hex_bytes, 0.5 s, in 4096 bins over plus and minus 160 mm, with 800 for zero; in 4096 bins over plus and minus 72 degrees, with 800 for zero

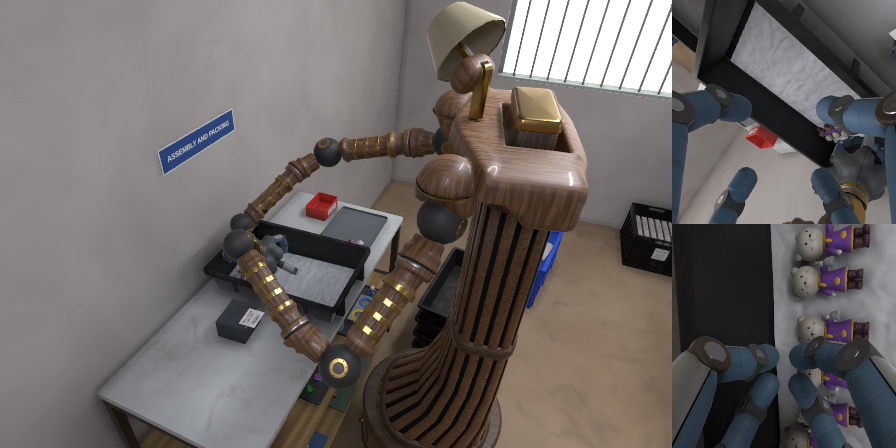R -389 1198 1442, -20 89 40, 28 45 -85, 19, tips 0 -20 179, 20 0 179, 0 19 179, -19 0 179. L -189 972 1141, 25 76 60, -38 65 -66, 81, tips 0 51 179, 51 0 179, 0 -50 179, -51 0 179. Base. Camera 2067, 0 58 82, 100 0 0

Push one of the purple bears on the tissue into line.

80A8418BB800800800E61800800800800800800800800800800800800800800800800800800949800800800800800800800800800800800800800800800
